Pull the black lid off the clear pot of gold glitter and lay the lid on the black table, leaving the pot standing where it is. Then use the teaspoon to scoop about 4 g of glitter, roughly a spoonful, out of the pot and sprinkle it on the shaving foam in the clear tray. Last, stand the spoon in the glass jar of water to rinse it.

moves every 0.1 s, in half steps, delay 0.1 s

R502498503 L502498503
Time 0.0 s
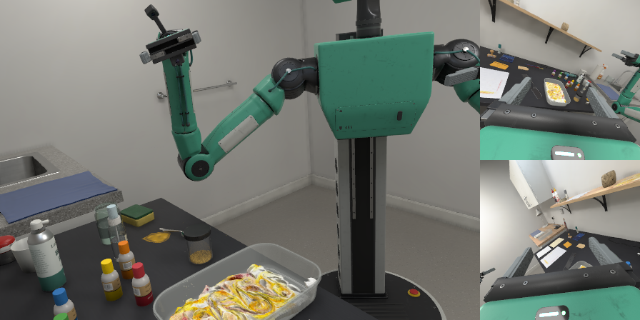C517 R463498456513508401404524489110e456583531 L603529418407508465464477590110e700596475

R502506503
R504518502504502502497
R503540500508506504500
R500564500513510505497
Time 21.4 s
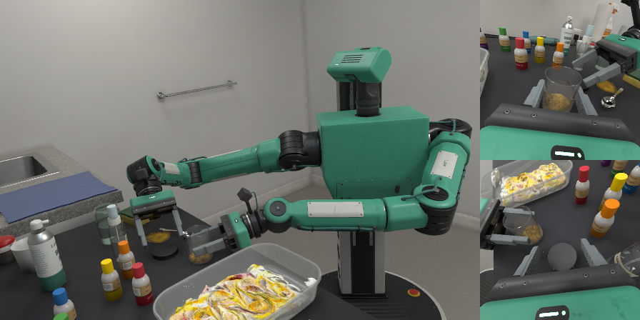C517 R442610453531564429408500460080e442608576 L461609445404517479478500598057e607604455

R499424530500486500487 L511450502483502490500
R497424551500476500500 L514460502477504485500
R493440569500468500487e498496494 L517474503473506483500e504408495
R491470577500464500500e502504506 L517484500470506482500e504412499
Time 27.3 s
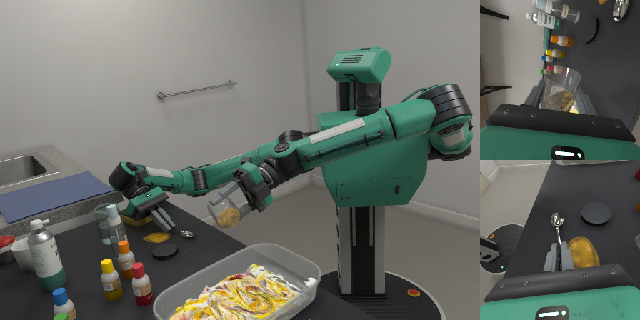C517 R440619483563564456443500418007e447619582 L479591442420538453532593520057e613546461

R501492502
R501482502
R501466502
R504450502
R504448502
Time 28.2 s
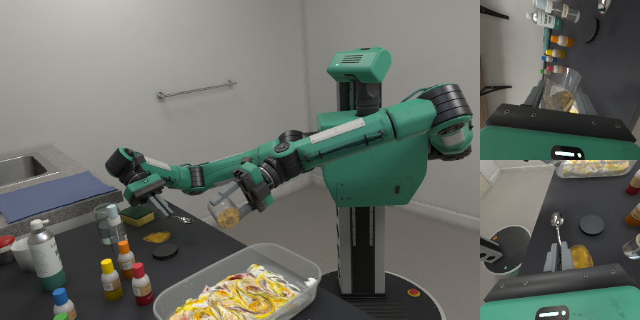C517 R440608483563564456443500418007e444616579 L479591442420538453532592520057e613546461

R504496502498500501500
R512490499500504503500
R522480497503512505500
R540468494507522507500
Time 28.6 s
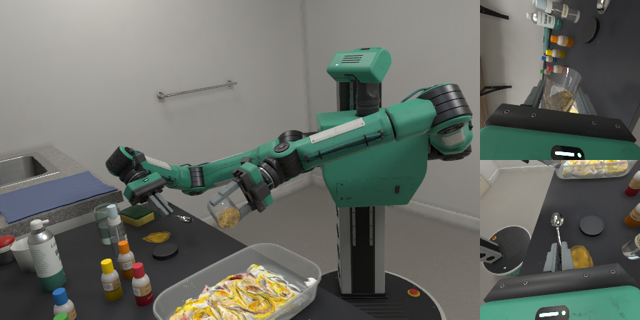C517 R441606482561565455441499419007e445616579 L479591442420538453532592520057e613546461

R553458492510530510500
R557454491510532510500
R559452493511534509500
R559452493511534509500
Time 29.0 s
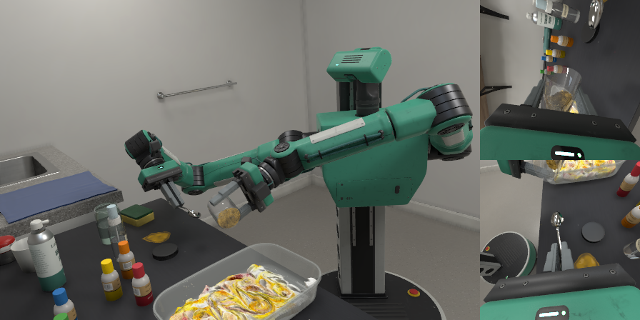C517 R452598480545573448424500434007e444615579 L479591442420538453532593520057e613546461

R560452492511532509500
R560452492513532508500
R558452488515532507500
R550462474516524506500
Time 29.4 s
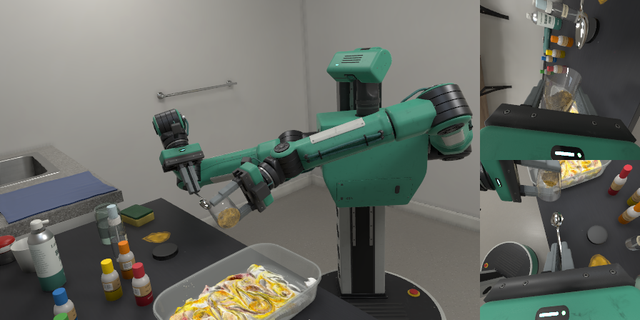C517 R464588478526580446411499455007e441605574 L479591442420538453532593520057e613546461

R542474463516516506500
R528484463513508505500
R517492473508502504500
R510496486504500502500
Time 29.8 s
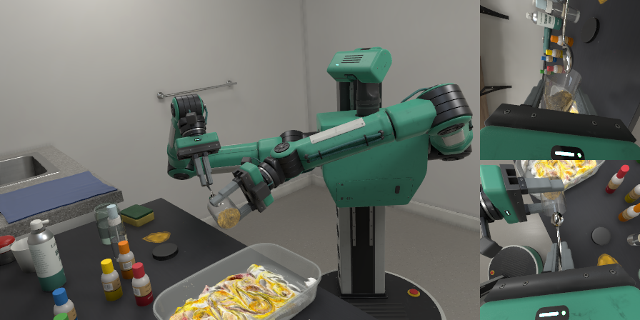C517 R472583470517587454406500465007e438591565 L479591442420538453532592520057e613546461

hold
hold
hold
R507498495504500502500
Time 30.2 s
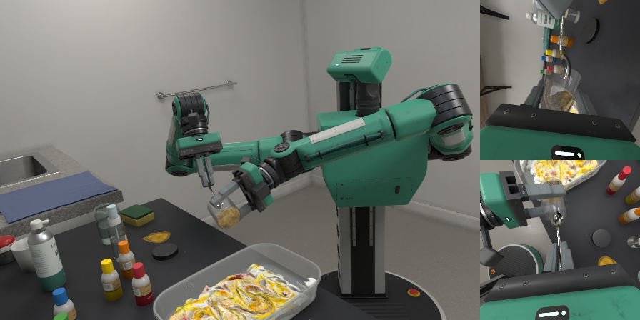C517 R472583469517588455406500465007e438590564 L479591442420538453532593520057e613546461

R511500487508500504500
R515502477512500506500
R518504470515500507500
R518502470513500505500
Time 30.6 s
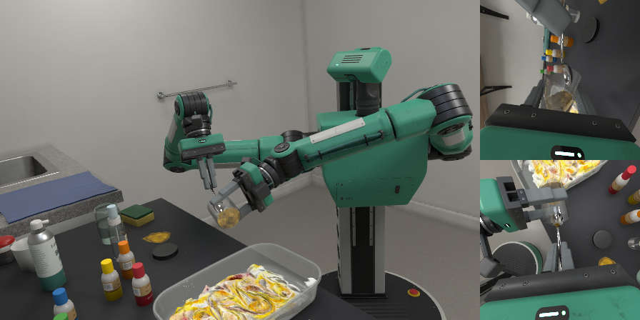C517 R475584464513592462406499465007e437582558 L479591442420538453532592520057e613546461

R516502471510500503500
R514500475504500502500
R512498479501500502500
R512498482501500502500
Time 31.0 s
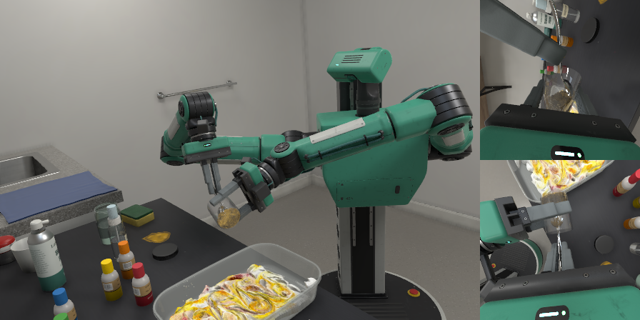C517 R477585458512594467406499465007e438576552 L479591442420538453532592520057e613546461

R508498484e502492482
R504500492494500499500
R501502502489500495500
R498506511480500492500
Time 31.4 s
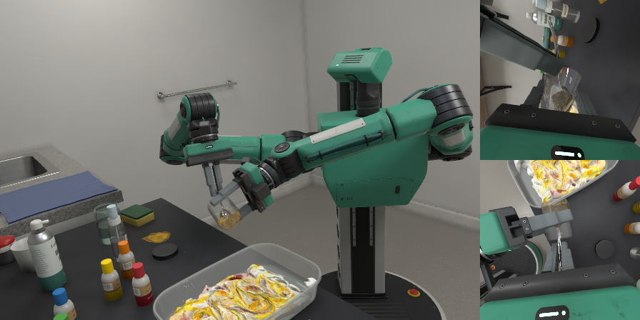C517 R478586456513592464406499465007e438577552 L479591442420538453532592520057e613546461

R499510513473500490500
R498512514469500488500
R498512511466498487500
R499514508465498486500
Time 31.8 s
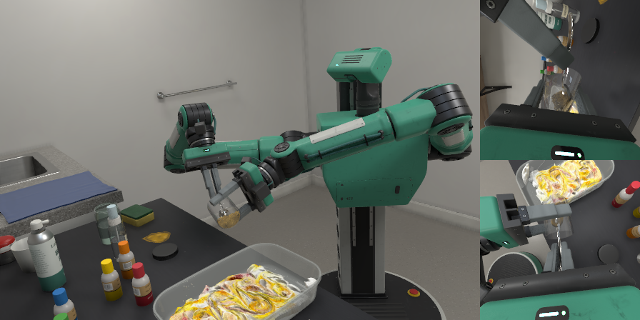C517 R477589459520581445406499465007e438590564 L479591442420538453532593520057e613546461

R499514506465500486500
R499514506465500486500e519570565
R500512507464500487500
R499514508464500487500
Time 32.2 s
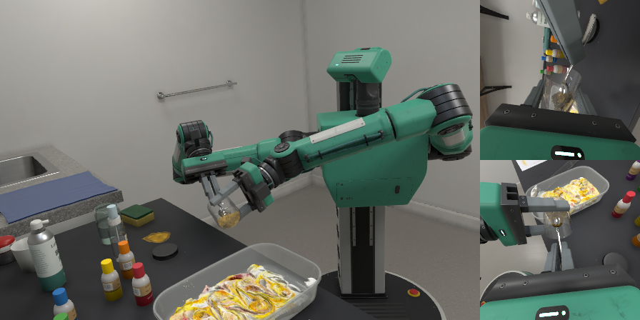C517 R477592459528561426407500464007e442606577 L479591442420538453532593520057e613546461

R499514508465500486500
R499516508465500486500
R500516507465500486500
R499516508464500487500
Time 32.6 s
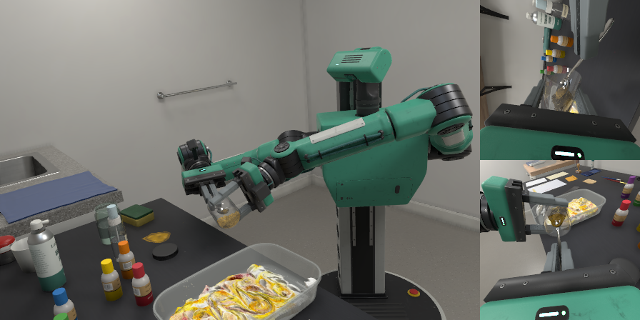C517 R476596461533536413407501465007e450622588 L479591442420538453532592520057e613546461

R497514510466500487500e547570535
R498508511476500490500
R499502513
R499490513511500505500
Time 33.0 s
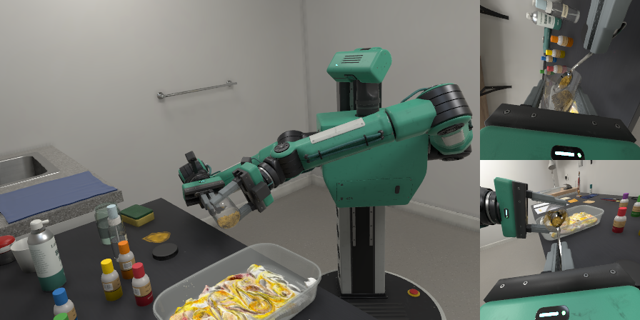C517 R475598463535518408407501464007e458634594 L479591442420538453532592520057e613546461

R498482514527500510500
R498476514535500514500
R498476514535500514500
R498476514535500514500
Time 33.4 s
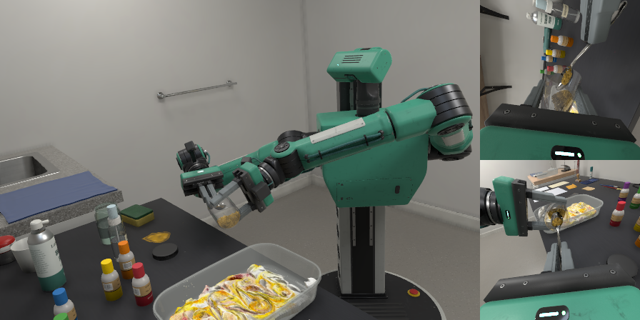C517 R474594466532541415406500465007e450622590 L479591442420538453532593520057e613546461

R498476514535500514500
R500476510535500514500
R502476506535500514500
R503478500535500514500
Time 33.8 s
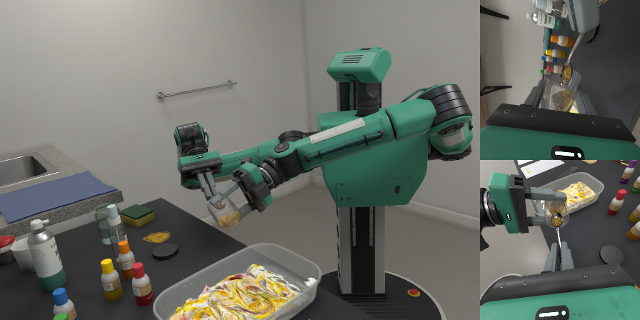C517 R473590467527565429406500465007e443608580 L479591442420538453532593520057e613546461

R506480498535500514500
R508480497535500514500
R505482497532500514500
R503486498524500510500
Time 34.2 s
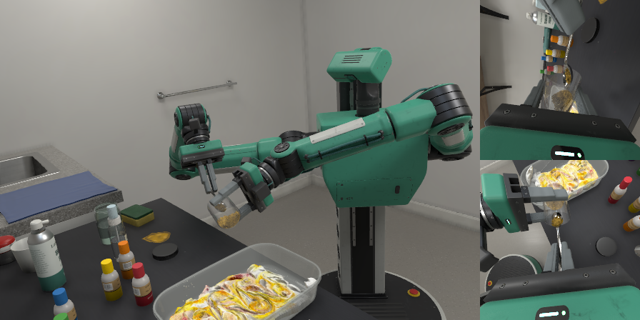C517 R474586467519583448407499464007e438593567 L479591442420538453532593520057e613546461

R503490500516500506500
hold
hold
hold
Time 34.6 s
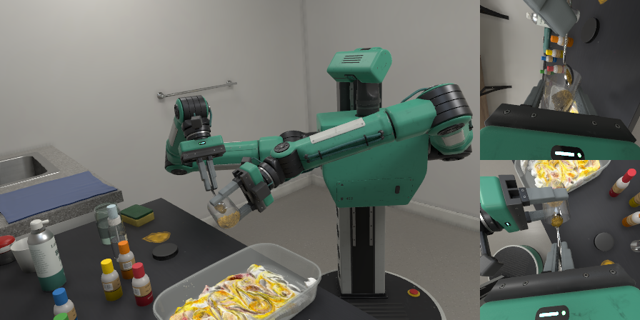C517 R474585466517588455407499464007e438589563 L479591442420538453532592520057e613546461

R503496500
hold
hold
R505502494501500502500
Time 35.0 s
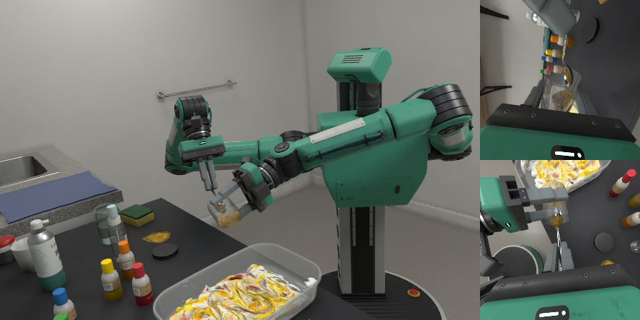C517 R474585466517587455407499464007e438589563 L479591442420538453532593520057e613546461

R508506487504500502500
R512506479504500502500
R513504474504500502500
R513502474504500502500
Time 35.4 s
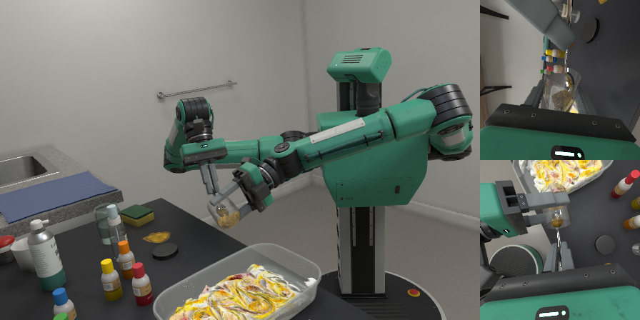C517 R476587462516589457407499464007e437585559 L479591442420538453532592520057e613546461

R513500476
R511498480
R510498486
R505500494496500498500
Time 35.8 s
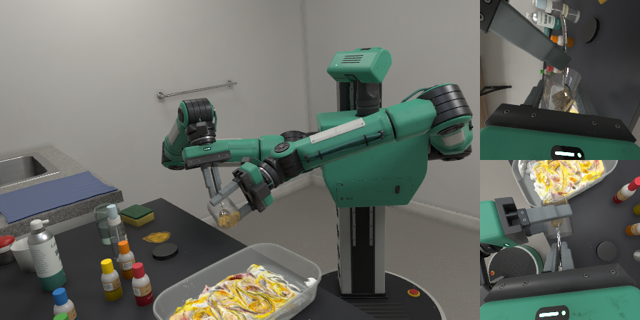C517 R478587457515590458407499464007e437581555 L479591442420538453532592520057e613546461

R503502500490500497500
R500508507480500492500
R498512511470500489500
R496514512466500487500
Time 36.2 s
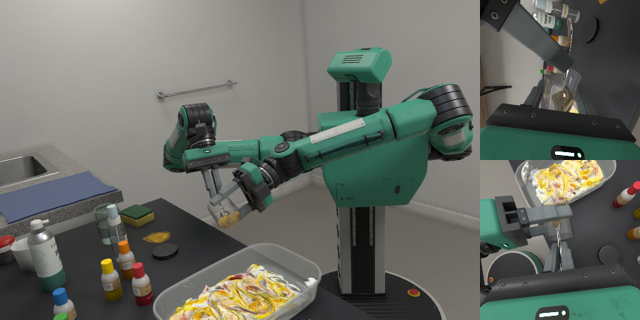C517 R477589458520582447407499464007e438589563 L479591442420538453532593520057e613546461

R498512511466500487500e513558570
R500510507466500487500e516560567
R500506510466500487500e521558564
R495500521473500490500e522556555
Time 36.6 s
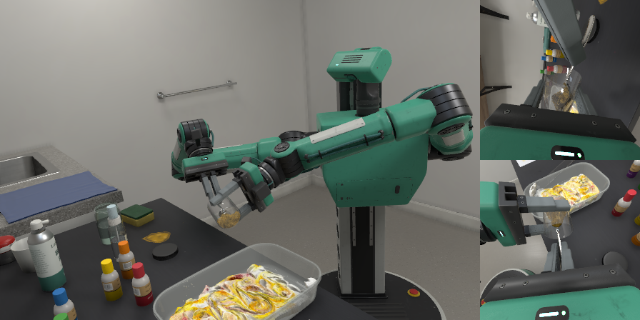C517 R477592459527564428406500465007e441602577 L479591442420538453532592520057e613546461

R489494533485500493500
R487488541496500498500
R487484544504500502500
R488486535507500503500
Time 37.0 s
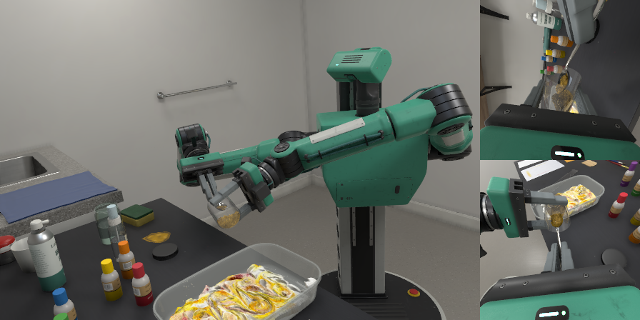C517 R474590467528559425406500465007e444610584 L479591442420538453532593520057e613546461

R491490526506500501500
R496494515
R502496506501500502500
hold
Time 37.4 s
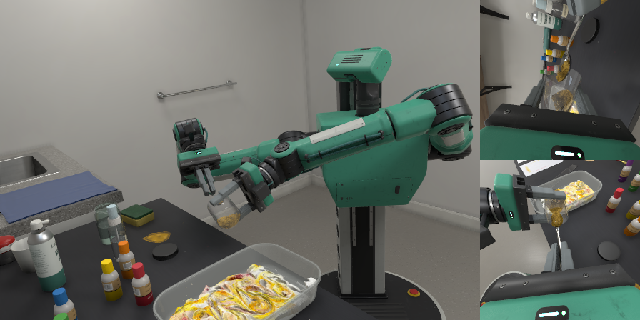C517 R472589471528561426406500465007e445610584 L479591442420538453532592520057e613546461

R503498500
hold
hold
hold
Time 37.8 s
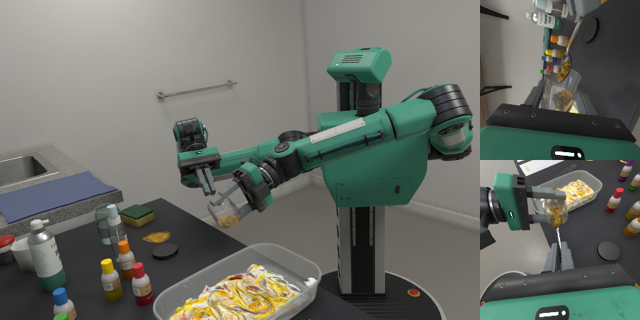C517 R472589470528562426406500465007e445610584 L479591442420538453532592520057e613546461

hold
hold
hold
hold
hold
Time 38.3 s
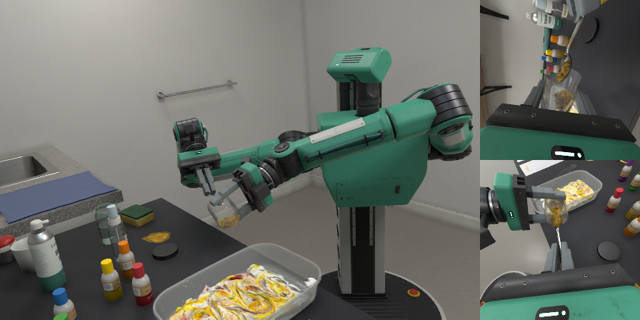C517 R472589470528562426406500465007e445610584 L479591442420538453532593520057e613546461

hold
R504500499494500499500
R504504495489500495500
R506512491480500492500
